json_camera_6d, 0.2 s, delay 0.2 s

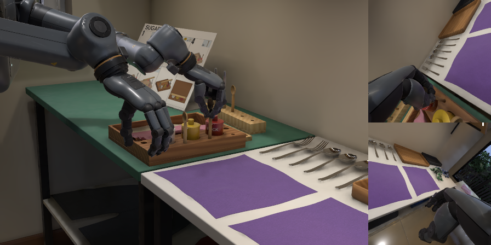R -75 37 944, -1 96 28, 88 15 -46, 55, tips 16 11 124, 27 82 125, 6 83 125, -16 83 121. L 68 -26 1312, 3 91 42, -99 8 -10, 0, tips 17 -40 123, 24 -51 124, 6 -55 124, -14 -43 56. Base. Camera 1264, 2 -96 -29
{"right": {"position": [-0.075, 0.037, 0.944], "rotation": [0.478, -0.242, 0.845, 0.878, 0.147, -0.455], "gripper": 0.055, "thumb": [0.016, 0.011, 0.124], "index": [0.027, 0.082, 0.125], "middle": [0.006, 0.083, 0.125], "ring": [-0.016, 0.083, 0.121]}, "left": {"position": [0.068, -0.026, 1.312], "rotation": [0.124, 0.412, -0.903, -0.992, 0.079, -0.100], "gripper": 0.000, "thumb": [0.017, -0.040, 0.123], "index": [0.024, -0.051, 0.124], "middle": [0.006, -0.055, 0.124], "ring": [-0.014, -0.043, 0.056]}, "base": [0.000, 0.000, 0.000]}

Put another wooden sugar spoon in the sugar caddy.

{"right": {"position": [-0.075, 0.037, 0.944], "rotation": [0.478, -0.241, 0.845, 0.878, 0.147, -0.455], "gripper": 0.056, "thumb": [0.016, 0.011, 0.124], "index": [0.026, 0.083, 0.125], "middle": [0.006, 0.083, 0.125], "ring": [-0.015, 0.083, 0.121]}, "left": {"position": [0.068, -0.016, 1.315], "rotation": [0.124, 0.411, -0.903, -0.992, 0.078, -0.101], "gripper": 0.000, "thumb": [0.017, -0.051, 0.119], "index": [0.024, -0.050, 0.123], "middle": [0.006, -0.047, 0.120], "ring": [-0.013, -0.043, 0.056]}, "base": [0.000, 0.000, 0.000]}
